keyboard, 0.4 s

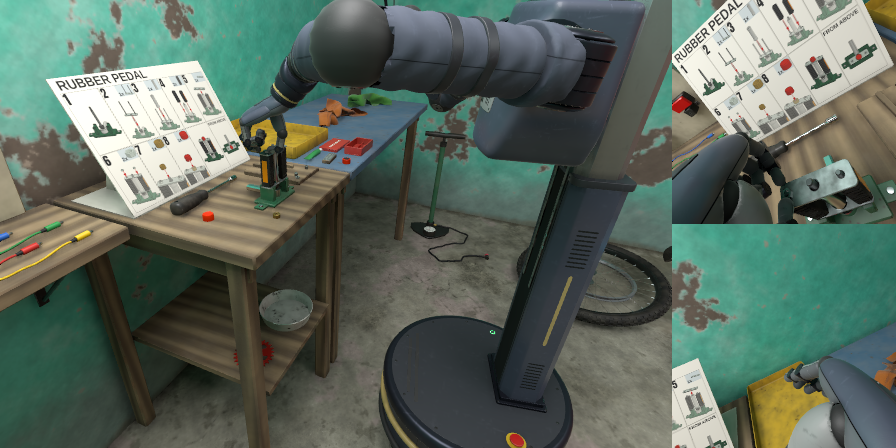R -6 101 1181, -74 57 -36, -48 -7 88, 96, tips 15 -12 123, 21 106 124, 4 106 125, -13 107 122, -28 104 102. L -148 274 810, 0 100 0, 98 0 -21, 5, tips 17 -32 106, 18 -62 108, 6 -44 72, -10 -40 62, -21 -39 57. Base. Camera 1190, 1 48 88, 100 -3 0

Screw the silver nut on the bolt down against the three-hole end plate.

L> d3 f1 s1 q37 ring 0 0 2 little 0 0 1
